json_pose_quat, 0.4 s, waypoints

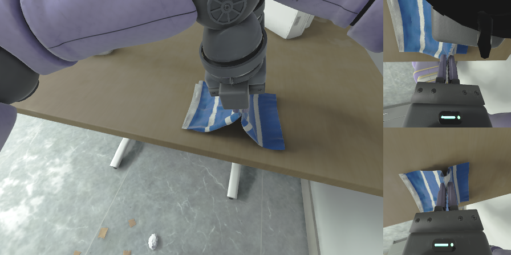R 494 -98 835, 15 -31 -94, -21 -94 27, 3. L 386 -74 835, 20 -31 -93, -20 -94 27, 4. Camera 177 1 1041, 62 1 -79, 2 -100 0
{"right": {"position": [0.494, -0.098, 0.835], "rotation": [0.147, 0.981, -0.092, 0.092], "gripper": 0.003}, "left": {"position": [0.386, -0.074, 0.835], "rotation": [0.148, 0.979, -0.086, 0.114], "gripper": 0.004}}

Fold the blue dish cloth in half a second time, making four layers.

{"right": {"position": [0.474, -0.159, 0.876], "rotation": [0.199, 0.972, -0.092, 0.080], "gripper": 0.000}, "left": {"position": [0.366, -0.135, 0.876], "rotation": [0.200, 0.970, -0.087, 0.106], "gripper": 0.006}}
